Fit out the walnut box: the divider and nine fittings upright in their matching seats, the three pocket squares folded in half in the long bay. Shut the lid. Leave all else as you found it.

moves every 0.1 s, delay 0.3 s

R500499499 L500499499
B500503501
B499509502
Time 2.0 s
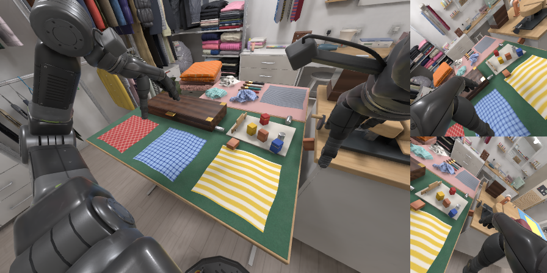C543 R556554299500600500563500578096t515488623i521606624m504606625r487607622l472604602e601516228 L463548340500600500437500422096t515512623i521394624m504394625r487393622l472396602e392553314 E539535

B498518504
B498528507
L497500500 B497537509
B496544511
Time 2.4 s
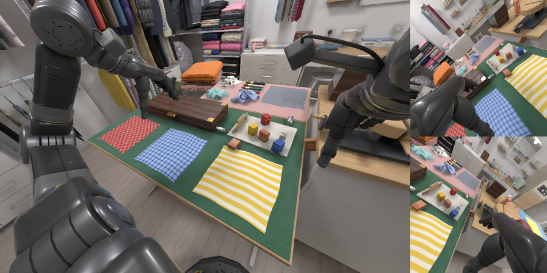C543 R555554299500600500563500578096t515488623i521606624m504606625r487607622l472604602e601516229 L463548340500600500437500422096t515512623i521394624m504394625r487393622l472396602e392553314 E539535

B496549512
B495554513
B495557514
R500499498 B495559515
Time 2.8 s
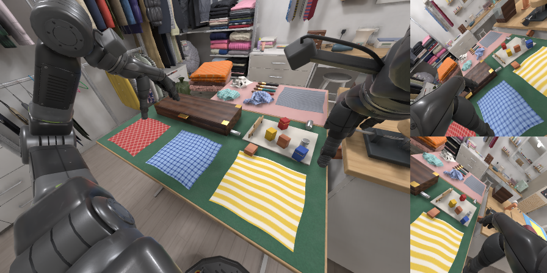C543 R556554299500600500563500578096t515488623i521606624m504606625r487607622l472604602e603516227 L463548340500600500437500422096t515512623i521394624m504394625r487393622l472396602e394553313 E539535

B495560515
B494558514
B495555513
B496551512
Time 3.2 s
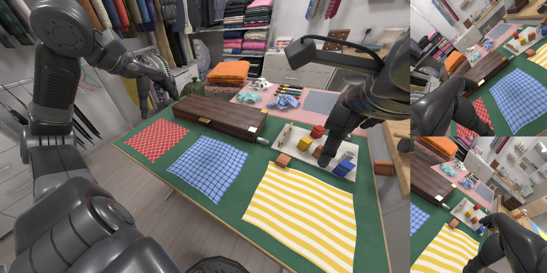C543 R556554299500600500563500578096t515488623i521606624m504606625r487607622l472604602e603516226 L463548340500600500437500422096t515512623i521394624m504394625r487393622l472396602e395553313 E539535

B496545511
B496538510
B497530508
B499521505
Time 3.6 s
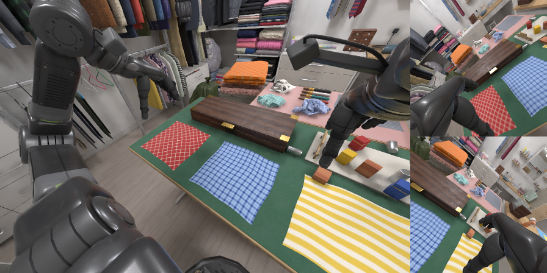C543 R556554298500600500563500578096t515488623i521606624m504606625r487607622l472604602e604516226 L463548340500600500437500422096t515512623i521394624m504394625r487393622l472396602e395553313 E539535

B499513503
B501507501
B507511500
B515523500
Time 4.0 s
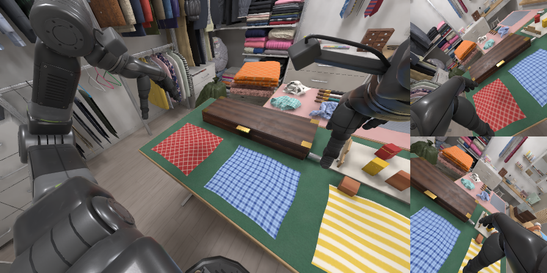C543 R557554298500600500563500578096t515488623i521606624m504606625r487607622l472604602e602516227 L464548340500600500437500422096t515512623i521394624m504394625r487393622l472396602e393552314 E539535

B522535500
B526543500
B528546500
B526543500
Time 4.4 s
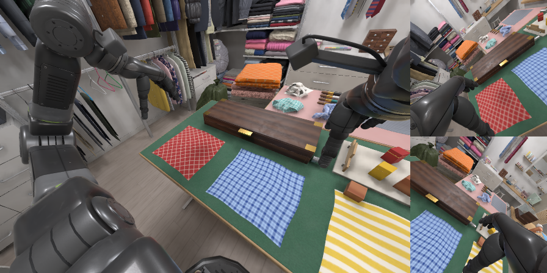C542 R556554299500600501563500578096t515488623i521606624m504606625r487607622l472604602e601516229 L463547341500600501437500422096t515512623i521394624m504394625r487393622l472396602e391553315 E539535

B521534500
B513521500
B505508500
hold
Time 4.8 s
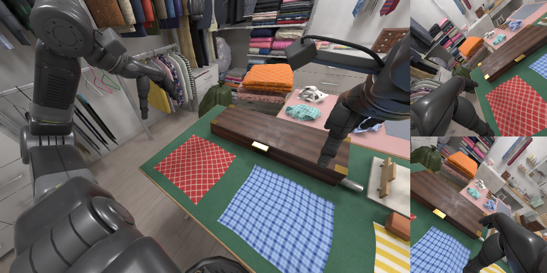C543 R556554298500600499563500578096t515488623i521606624m504606625r487607622l472604602e602516225 L463548340500600499437500422096t515512623i521394624m504394625r487393622l472396602e393553311 E539535

hold
hold
hold
hold
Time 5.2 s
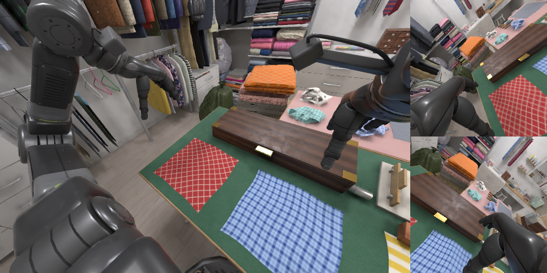C543 R556554298500600500563500578096t515488623i521606624m504606625r487607622l472604602e601516228 L463547339500600500437500422096t515512623i521394624m504394625r487393622l472396602e392552314 E539535

hold
hold
hold
hold
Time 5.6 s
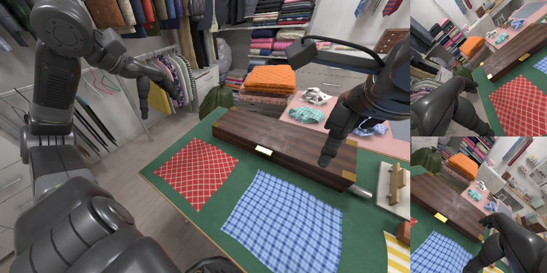C543 R556554299500600500563500578096t515488623i521606624m504606625r487607622l472604602e601516228 L463548340500600499437500422096t515512623i521394624m504394625r487393622l472396602e392553314 E539535

hold
E490499
E465496
E432492
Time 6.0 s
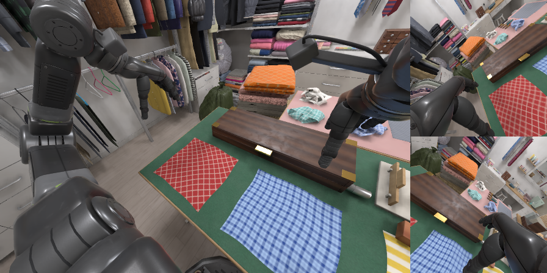C543 R556554299500600500563500578096t515488623i521606624m504606625r487607622l472604602e601516229 L463548340500600500437500422096t515512623i521394624m504394625r487393622l472396602e392553314 E539535

E401488
E384486
E383486
E401488
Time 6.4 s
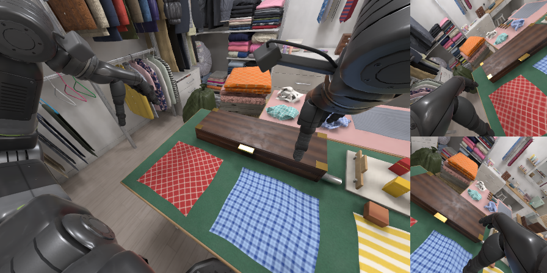C543 R543554307500600500549500587096t515488623i521606624m504606625r487607622l472604602e600516246 L444548332500600500451500413096t515512623i521394624m504394625r487393622l472396602e379553294 E529534

E433492
hold
hold
hold
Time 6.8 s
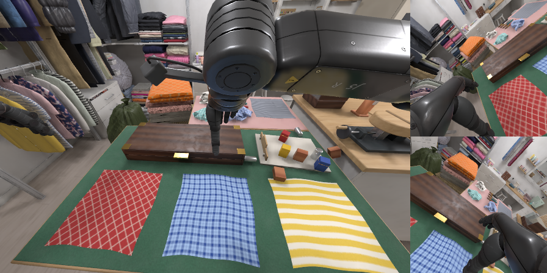C541 R502555318500600500504500600096t515488623i521606624m504606625r487607622l472604602e581517289 L403549295500600500496500400096t515512623i521394624m504394625r487393622l472396602e362554232 E502531

hold
hold
hold
hold
Lm500503500
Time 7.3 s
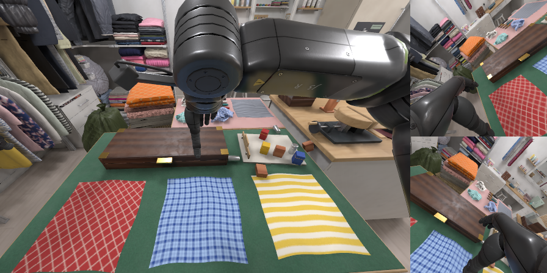C540 R495555318500600500496500600096t515488623i521606624m504606625r487607622l472604602e576517295 L398549288500600500504500400096t515512623i521394624m504394625r487393622l472396602e362554221 E497530

Li498500500m500520498r500513502l500503502
Li496500500m500547483r501546492l502524507
Li495500500m502556459r502561468l506556494
Lm502539454r502549450l507561465
Li498500500m502515468r502521458l504538454
Ll501509465
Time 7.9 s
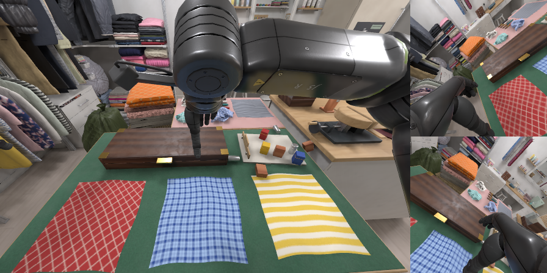C540 R495555318500600500496500600096t515488623i521606624m504606625r487607622l472604602e576517295 L398549288500600500504500400085t515512623i518395624m504430616r488426620l473411608e362554221 E497530

Lm500500496l500500488
Lr500500495l501499495
Lm500500499r500500498
R500501497498500501500 Lr500500498
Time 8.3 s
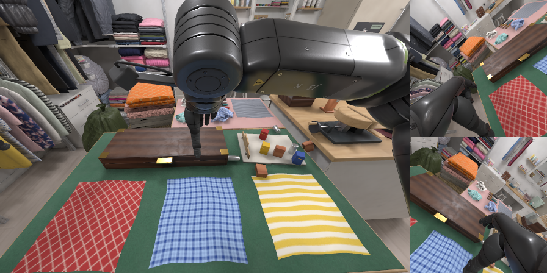C540 R495555318500600500496500600096t515488623i521606624m504606625r487607622l472604602e576517295 L398549288500600500504500400072t515512623i516395624m506456576r490460571l478462563e362554221 E497530

R499503495496499503500 Lr500500498
R497505493493499504500e503503501
R496507490491499506500e503504501
R494508486488499508500e503506502
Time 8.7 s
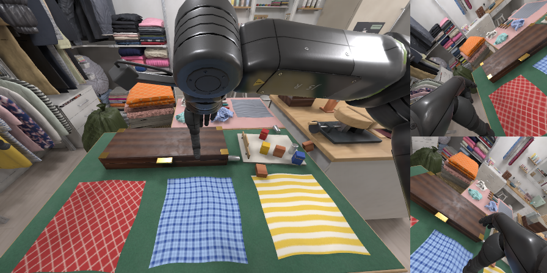C540 R495556317499600498496502600096t515488623i521606624m504606625r487607622l472604602e576517295 L398549288500600500504500400072t515512623i515394624m506456574r490460568l479461560e362554221 E497530

R492509483485498509500e506509503
R491508480483498511500e508511503
R489507477480499513500e508512503
R488503474478500515500e508513503
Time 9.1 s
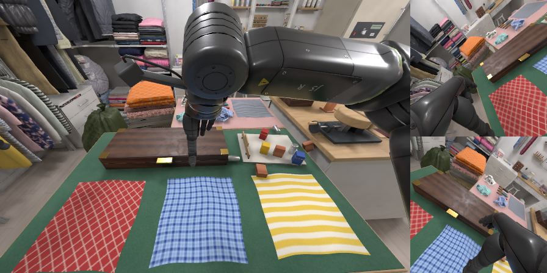C540 R492559312490598483493516598096t515488623i521606624m504606625r487607622l472604602e578519296 L398549288500600500504500400072t515512623i515394624m506456574r490460566l479461560e362554221 E497530

R487499472475501516500e511515503
R486494471473502517500e510516503
R486487472470504519500e512519503
R486480474468505521500e513520502
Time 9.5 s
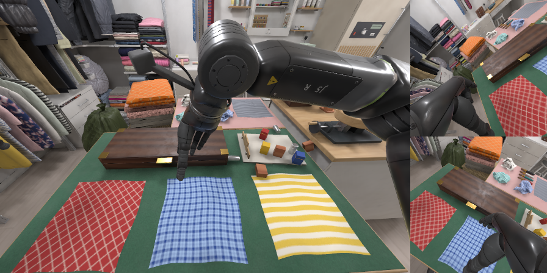C540 R486561301472585455486542590096t515488623i521606624m504606625r487607622l472604602e581524297 L398549288500600500504500400072t515512623i515394624m506456574r490460566l479461560e362554221 E497530

R487473478465507522500e514521501
R489464484463509522500e513520500
R492458492461511522500e515522499
R495454503460512522500e516522498
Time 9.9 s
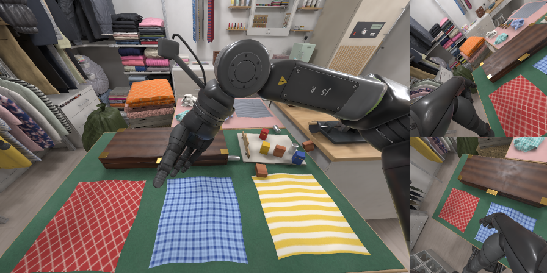C540 R479554289450548428474571566096t515488623i521606624m504606625r487607622l472604602e586531298 L398549287500600500504500400072t515512623i515394624m506456574r490460566l479461560e362554221 E497530

R499451515458514522500e516523497
R505452528456516521500e516525496
R511455540454517520500e518525494
R518462552452518519500e517525493
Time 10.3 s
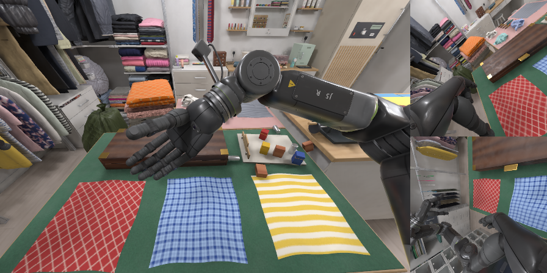C540 R474534288432487428456586526096t515488623i521606624m504606625r487607622l472604602e592540298 L398549288500600500504500400072t515512623i515394624m506456574r490460566l479461560e362554221 E497530

R524471562451519518500e516525492
R529484570451519516500e516524491
R534498575449519514500e517523489
R539512576449519513500e516522488
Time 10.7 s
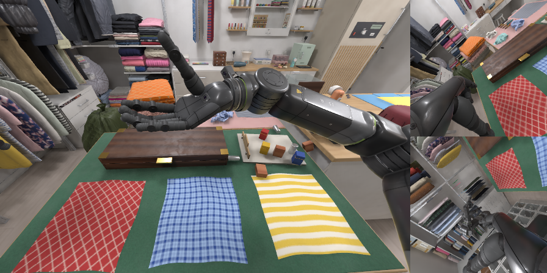C540 R479515308431432475434573485096t515488623i521606624m504606625r487607622l472604602e599549295 L398549288500600500504500400072t515512623i515394624m506456574r490460566l479461560e362554221 E497530

R543524576448520512500e515521488
R545533573448520511500e512518489
R545537566450520509500
R544536556453519508500
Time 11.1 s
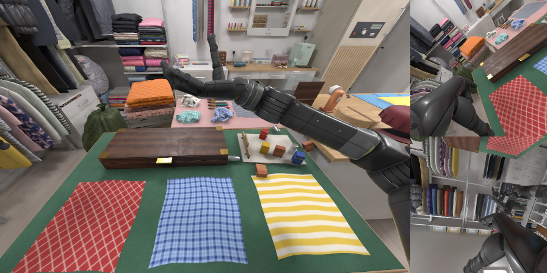C540 R494516342449428547414537464096t515488623i521606624m504606625r487607622l472604602e605558291 L398549288500600500504500400072t515512623i515394624m506456574r490460566l479461560e362554221 E497530

R541535545456518507500e502509498
R537532532460516506500e499508500
R532533521461512504500e498506501
R528531510463510504500e498503501
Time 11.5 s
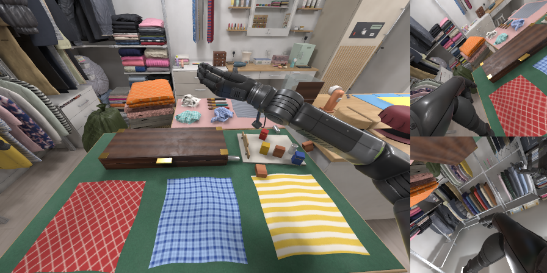C540 R513533370476474594403503476096t515488623i521606624m504606625r487607622l472604602e609563287 L398549288500600500504500400072t515512623i515394624m506456574r490460566l479461560e362555221 E497530

R524533501465507503500e498504501
R521530494467506503500e499502500
R520528488469504501500e500502500
R519526485472503500500e501502499
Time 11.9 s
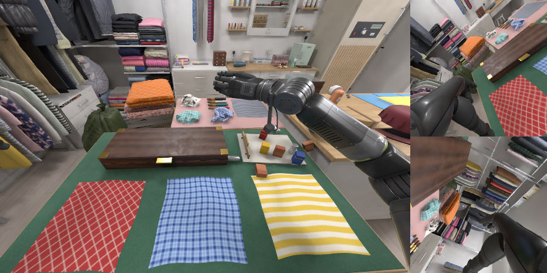C540 R527549378493527596401488496096t515488623i521606624m504606625r487607622l472604602e609565287 L398549288500600500504500400072t515512623i515394624m506456574r490460566l479461560e362554221 E497530

R519525483475501498500e501502499
R520521482478500497500e502502498
R520520482481500496500e502502498
R519517483484500496500e503501497
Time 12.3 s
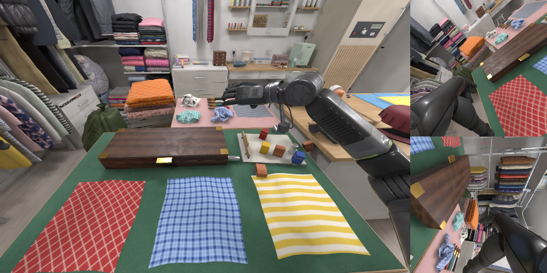C540 R536564371497568573401488507096t515488623i521606624m504606625r487607622l472604602e609567287 L398549288500600500504500400072t515512623i515394624m506456574r490460566l479461560e362554221 E497530

R517514484486499496500e502501498
R515512485487499497500e501502498
R513509488490499497500e501501499
R511506490492499497500e501500499
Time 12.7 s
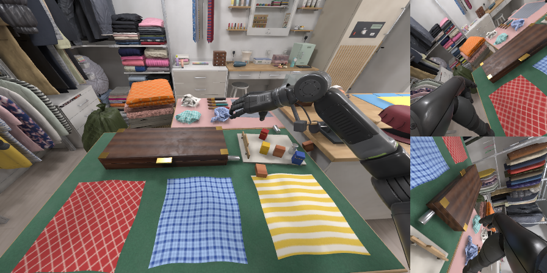C540 R543572364500583557401494508096t515488623i521606624m504606625r487607622l472604602e610568286 L398549288500600500504500400072t515512623i515394624m506456574r490460566l479461560e362554221 E497530

R509505492494499498500e501501499
R505502494496499499500
R503501496
hold
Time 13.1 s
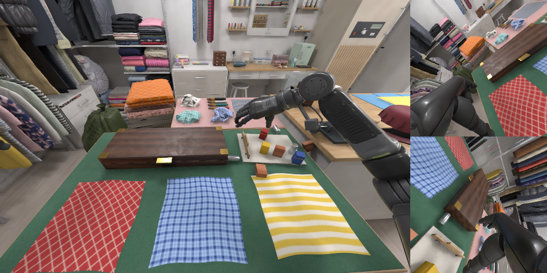C540 R548576359502590544400499507096t515488623i521606624m504606625r487607622l472604602e611568285 L398549288500600500504500400072t515512623i515394624m506456574r490460566l479461560e362555221 E497530

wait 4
R501498499
hold
hold
hold
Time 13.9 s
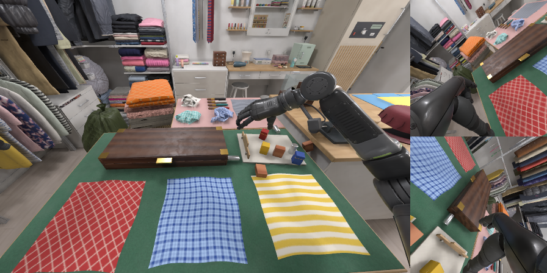C540 R548577358503591542400500506096t515488623i521606624m504606625r487607622l472604602e611568285 L398549288500600500504500400072t515512623i515394624m506456574r490460566l479461560e362554221 E497530

L511506505503506503500t500499500i500501500
L521512511505513506500
R501499499 L525516513506516507500t500493502i500506502m500500499r500499499l500500499
L525516513506516506500t500498501i500501501m500501500l500499500
L525516513507515506500m500500501
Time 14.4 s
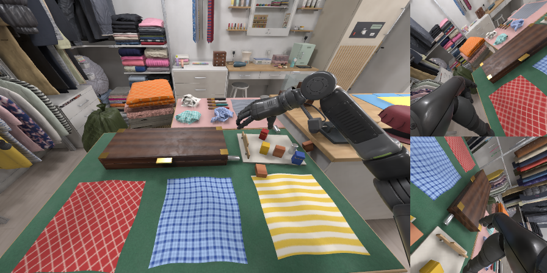C540 R549577358503591542400500506096t515488623i521606624m504606625r487607622l472604602e611568285 L400550289499600501501501400071t515512623i515395624m506456574r490460566l479461560e362555221 E497530

L525516513507516507500m500500501
L525515513507516507500r500500501
L525516513506516506500t500499500i499500500
L524516513507516506500l500501500
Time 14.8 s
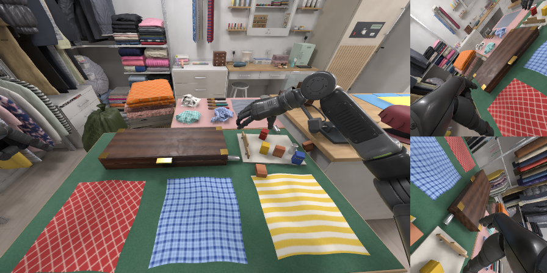C540 R549577358503591542400500506096t515488623i521606624m504606625r487607622l472604602e611568285 L410557295490599511478509403066t515509624i516398625m506457574r490459566l479461560e362555221 E497530

L524516513507516506500t500498500
L524516513507516506500t500499500
L524516513507515506500i501501500
L524516514507516507500
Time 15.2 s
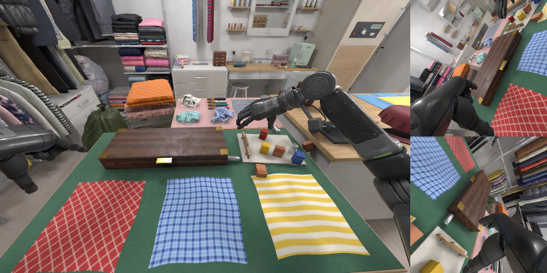C540 R549577358503591542400500506096t515488623i521606624m504606625r487607622l472604602e611568285 L419564301484596523455514412065t515508624i515399625m506457575r490459566l479461560e362552222 E497530

L524516514507516507500t500499500i500501500
L524516514507516506500
L524516513507516506500t500498500i500502500e506478517
L523516513507515506500e508479521
